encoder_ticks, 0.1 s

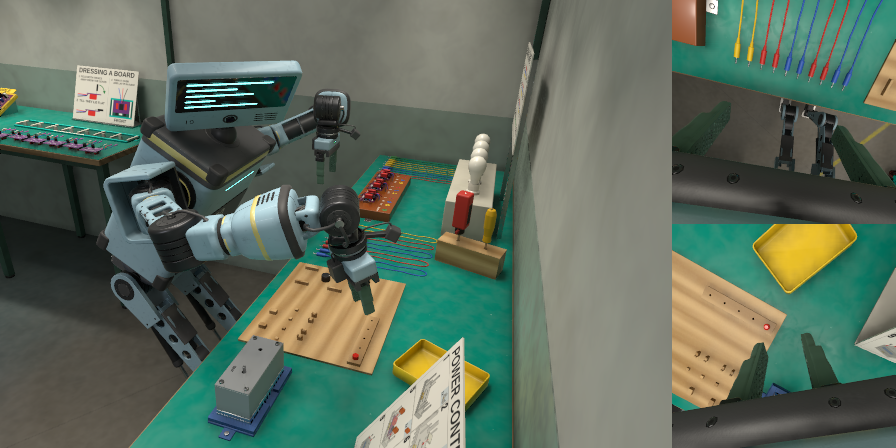R joints 133 49 -85 64 98 -92 -25, 641 -401 191, 22 18 -96, 65 -76 1, 38. L joints 142 51 -80 126 118 -103 79, 364 208 211, 1 0 -100, 0 -100 0, 110. Torso joints 368. Base. Camera 806 -1174 732, -25 87 -43, 95 30 4
3562,2607,1082,2771,3159,997,1768,38,3668,2632,1139,3484,3389,874,2952,110,368,0,0,2048

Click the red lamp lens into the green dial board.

3521,2600,1054,2810,3141,1013,1792,27,3661,2634,1135,3488,3384,878,2951,110,371,0,0,2048
